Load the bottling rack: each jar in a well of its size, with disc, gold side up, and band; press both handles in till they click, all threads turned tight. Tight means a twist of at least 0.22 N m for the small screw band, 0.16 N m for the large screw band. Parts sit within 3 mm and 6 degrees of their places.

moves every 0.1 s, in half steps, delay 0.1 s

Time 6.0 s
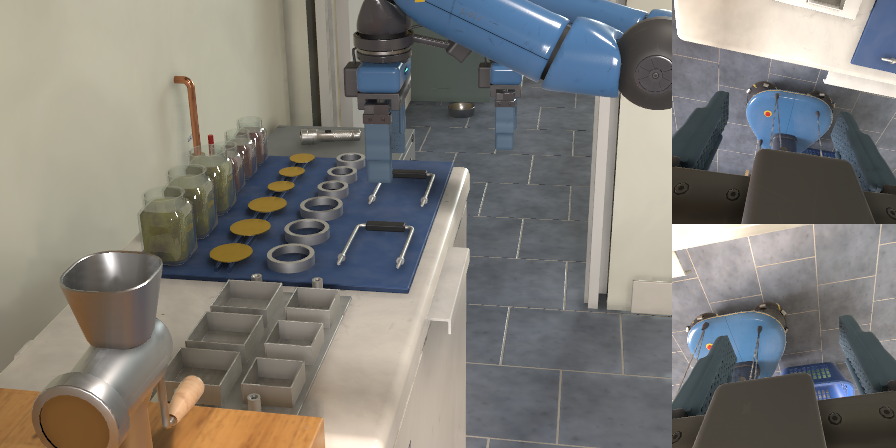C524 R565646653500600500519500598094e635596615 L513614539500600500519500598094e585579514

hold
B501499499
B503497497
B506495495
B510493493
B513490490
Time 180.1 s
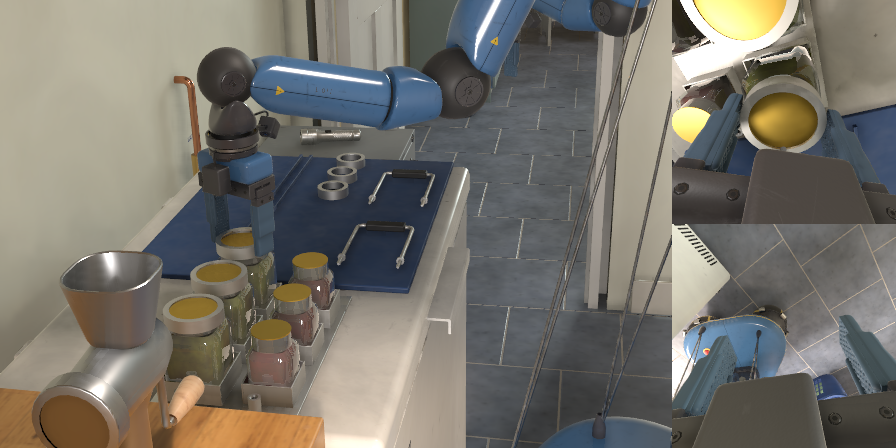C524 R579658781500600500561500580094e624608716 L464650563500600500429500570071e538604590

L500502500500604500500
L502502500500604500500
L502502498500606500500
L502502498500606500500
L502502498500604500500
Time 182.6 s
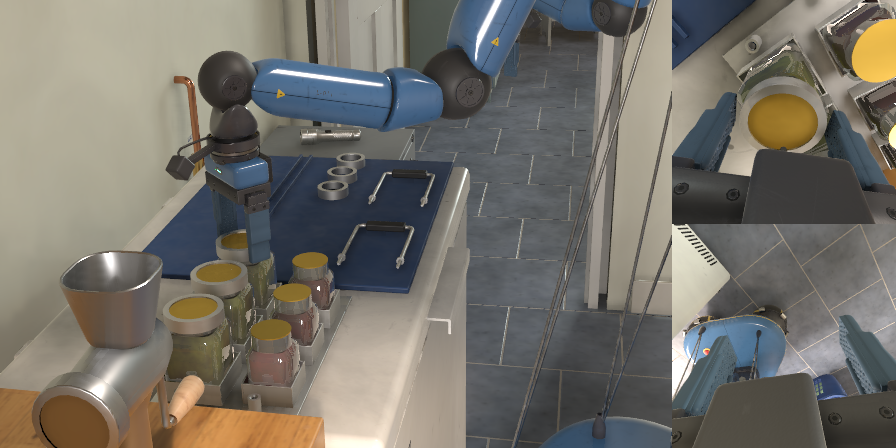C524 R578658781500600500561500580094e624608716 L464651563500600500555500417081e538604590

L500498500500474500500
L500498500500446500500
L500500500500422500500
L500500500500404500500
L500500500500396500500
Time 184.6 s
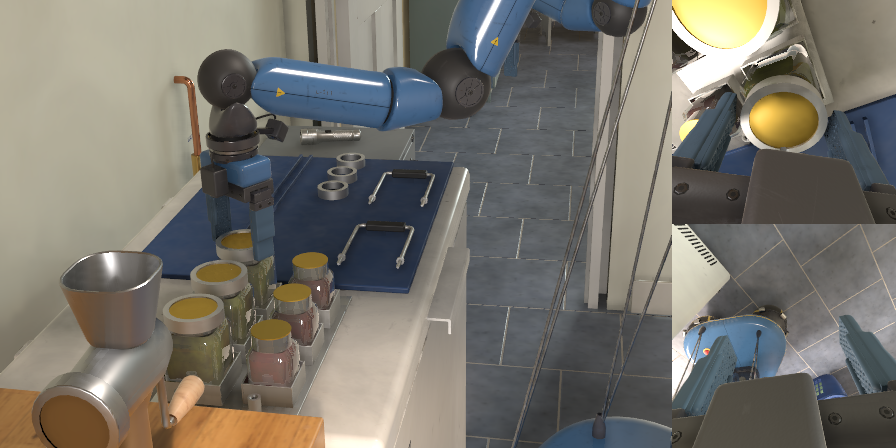C524 R578658781500600500561500580094e624608716 L464650563500600500425500566081e538604590

L500498500500464500500
hold
hold
hold
hold
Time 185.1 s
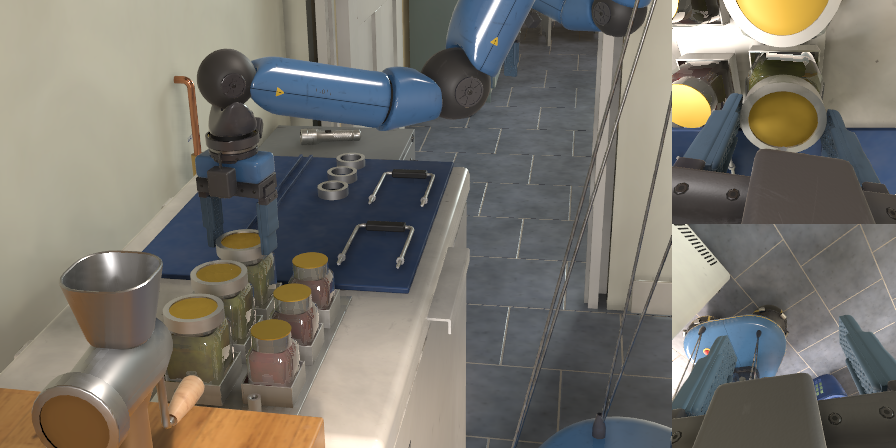C524 R578658781500600500561500580094e624608716 L464650563500600500408500539071e538604590

L502500500500504502500
L502500500500526500500
L500500500500552500500
L500502500500578500500
L502500500502596500500
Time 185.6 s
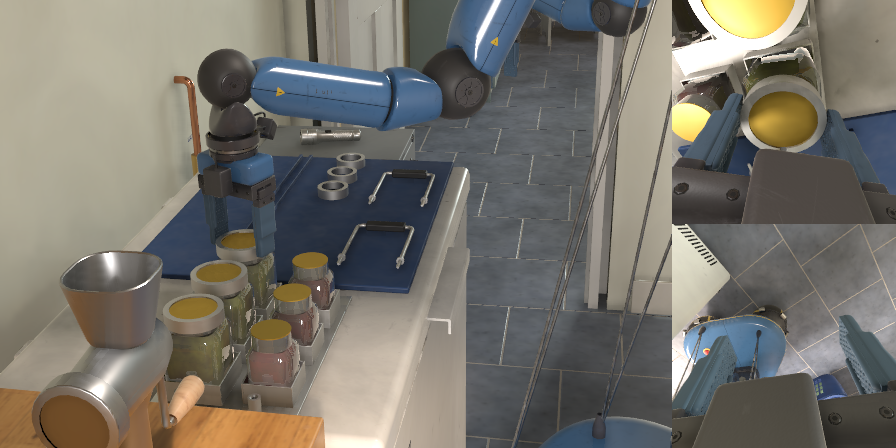C524 R578658781500600500561500580094e624608716 L464650563500600500423500564071e538604590

L502500500502604500500
L500500500500606500500
L500502500500606500500
L502500498500604500500
L502500498500604500500
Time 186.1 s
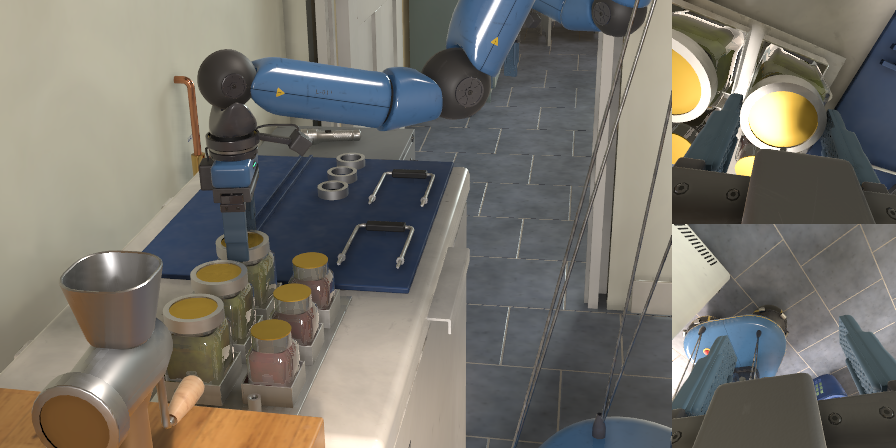C524 R579658781500600500561500580094e624608716 L464650563500600500513500599071e538604590

L502500498500602500500
L502500498500592498500
L502500498500580498500
L502500498500568500500
L502500498500558500500
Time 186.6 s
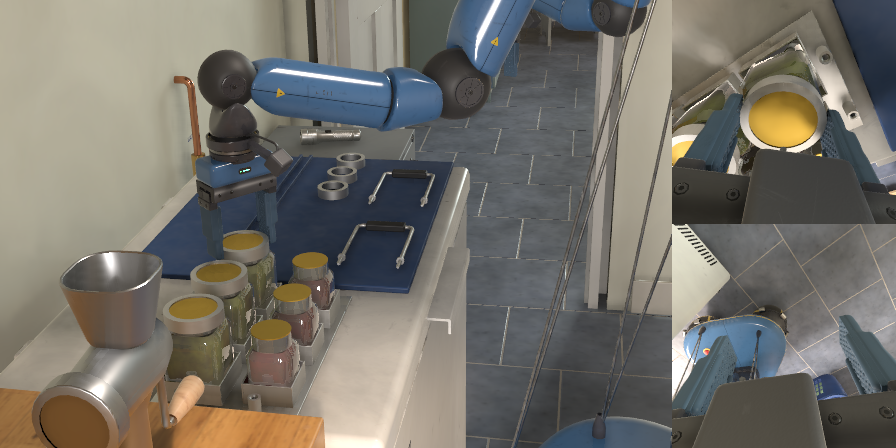C524 R578658781500600500561500580094e624608716 L464651563500600500584500554071e538604590

L502500498500554498500
L502500500500554500500
L500500500500558500500
L500500500500556500500
L502500502500552500500
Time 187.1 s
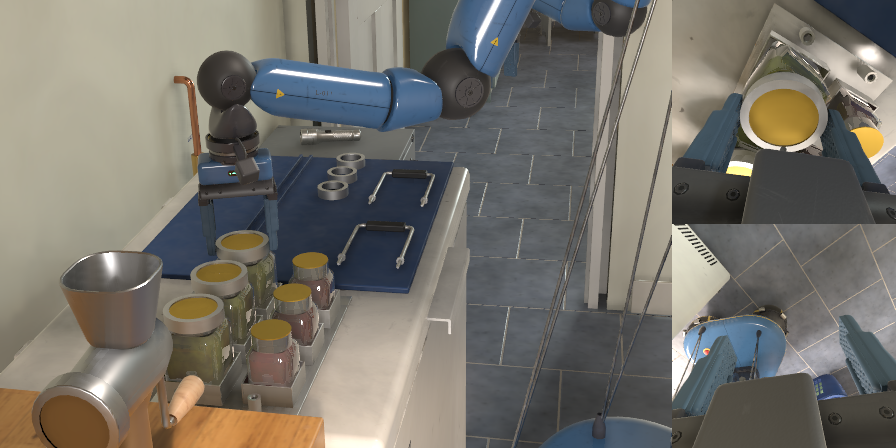C524 R578658781500600500560500580094e624608716 L464651563500600500600500506072e538604589

L502500502500544500500
L502500500500534500500
L502500500500520500500
L502500500500512500500
L502500500500508500500
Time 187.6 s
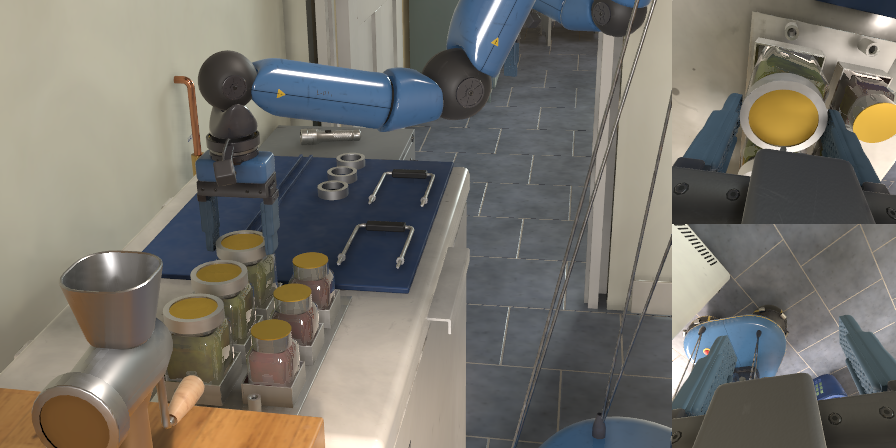C524 R578658781500600500561500580094e624608716 L464651563500600500598500479072e538604590

hold
hold
L502500500500504498517
hold
L502500500500502500500
hold
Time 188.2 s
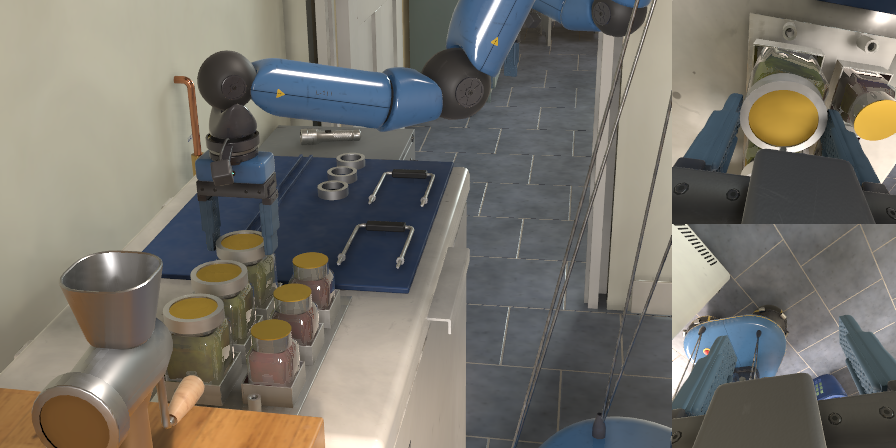C524 R578658781500600500561500580094e624608716 L464651563500600500597500476071e538604590

L500498500
hold
L498504500
L500514500
L500520500
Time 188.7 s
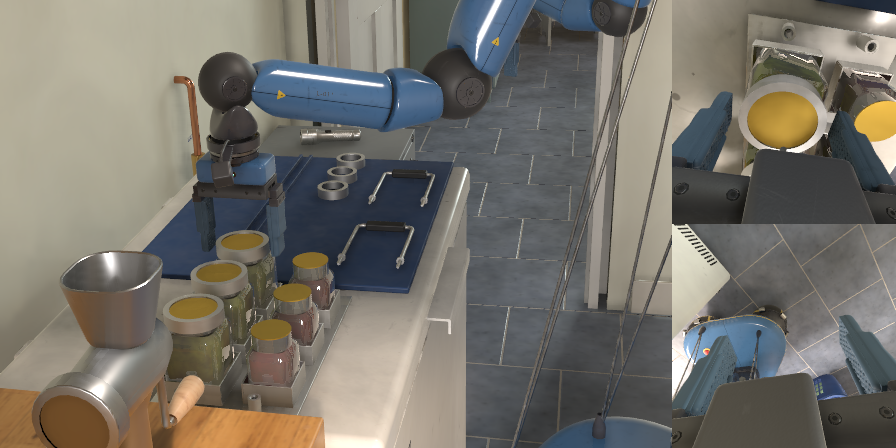C524 R579658781500600500561500580094e624608716 L464652563500600500597500475088e538604590

L500522500
L500518500
L500512500
hold
hold
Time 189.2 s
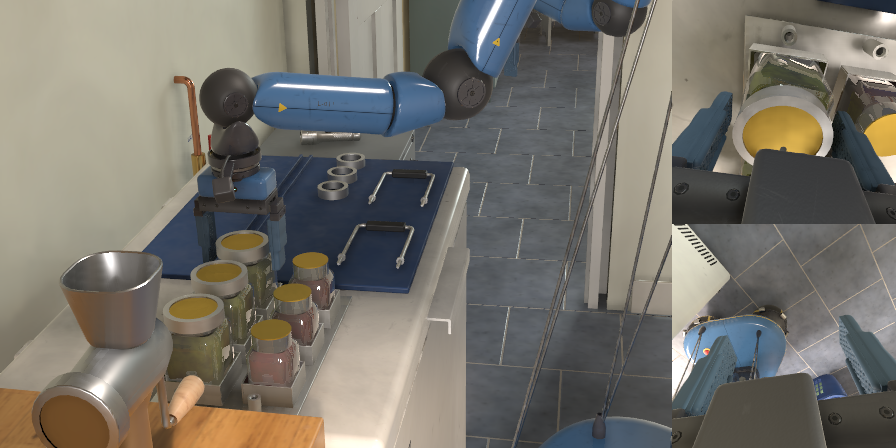C524 R579658781500600500561500580094e624608716 L464657563500600500597500475088e539604590

L500500500500500500475
hold
hold
hold
hold
hold
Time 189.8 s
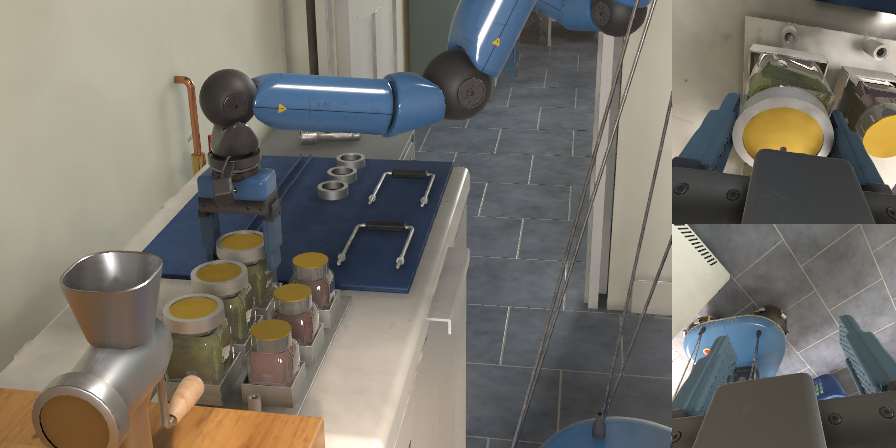C524 R578658781500600500561500580094e624608716 L464657563500600500597500475076e539604590

L500498498500498500500
L500498498500492500500
L500498500500484500500
L500498500500476500500
L500498500500478500500
L502498500500488500500
L502498500
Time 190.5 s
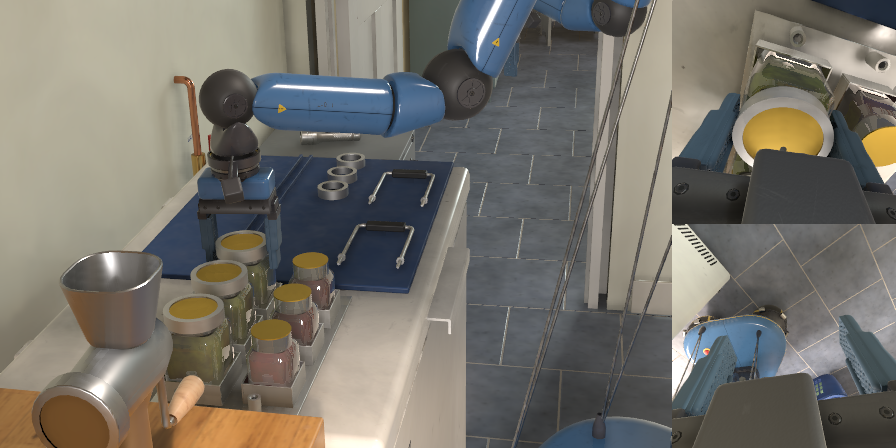C524 R578658781500600500561500580094e624608716 L464657563500600500599500490076e539604590

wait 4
L500496500
hold
hold
L502496500500500500513
hold
hold
hold
